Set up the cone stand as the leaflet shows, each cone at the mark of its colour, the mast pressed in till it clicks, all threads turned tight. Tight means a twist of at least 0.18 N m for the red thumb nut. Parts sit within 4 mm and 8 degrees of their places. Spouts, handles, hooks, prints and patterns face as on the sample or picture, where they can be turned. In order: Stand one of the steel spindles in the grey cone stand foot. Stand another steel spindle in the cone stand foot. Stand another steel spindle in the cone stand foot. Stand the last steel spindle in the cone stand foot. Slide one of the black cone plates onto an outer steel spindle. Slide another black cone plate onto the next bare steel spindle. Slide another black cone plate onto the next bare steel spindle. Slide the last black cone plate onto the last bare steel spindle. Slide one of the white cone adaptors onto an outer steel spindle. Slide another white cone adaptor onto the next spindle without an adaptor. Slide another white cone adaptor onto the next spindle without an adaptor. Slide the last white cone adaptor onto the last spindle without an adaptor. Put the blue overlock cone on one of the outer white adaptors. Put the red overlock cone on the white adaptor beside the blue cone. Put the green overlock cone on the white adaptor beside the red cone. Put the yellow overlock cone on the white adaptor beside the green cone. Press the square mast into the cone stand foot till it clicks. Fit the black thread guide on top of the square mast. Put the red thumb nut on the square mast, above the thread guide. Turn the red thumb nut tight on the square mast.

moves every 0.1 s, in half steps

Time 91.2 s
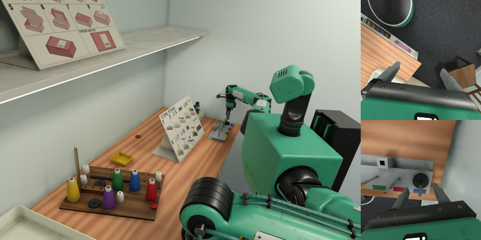C526 R605697695500600499512501599064e632634607 L518626324500600500507500400110e607578300

R495394489e522466491
R484408461
R471430430
R462454407500496500500
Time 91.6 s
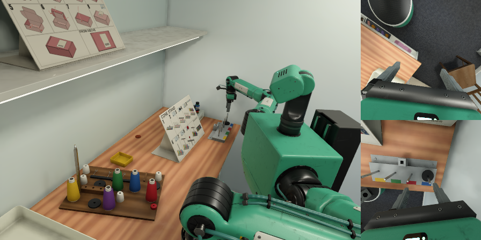C526 R601680685500600500511500599064e641627603 L518626324500600500507500400110e607578300

R457474399501490502500e565502463
R455490393499488503500e556506467
R455498393498490501500e547508468
R455502393498490501500e535512475
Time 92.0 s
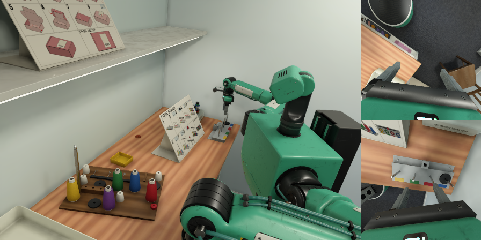C526 R591678663500600500504500600064e653628596 L518626324500600500507500400110e607578300

R453504394498488501500e530510477
R453510394498488501500e523506482
R453510394498488501500e516504487
R451508395498488501500e510506492
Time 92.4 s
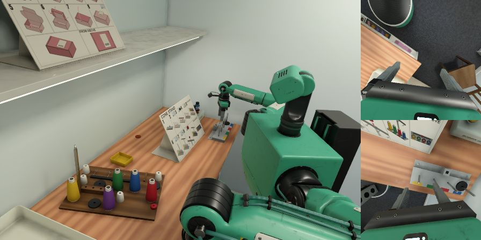C526 R583679644500600500496500600064e659629592 L518626324500600500507500400110e607578300

R450508397498490501503e503506497
R446510399498490501500e500510500
R443510398498488501500e489506509
R444508400496488502500e482506514
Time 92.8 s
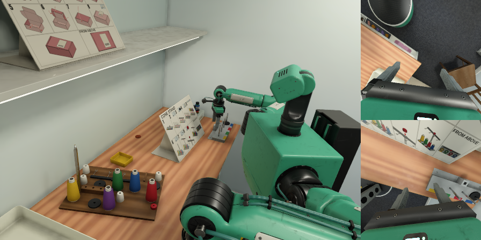C526 R570681621501600500487500599067e658630592 L518626324500600500507500400110e607578300

R445508401498490501500e475506519
R441506403499488503500
R439508404498488501500
R439508404498488501500e448498536
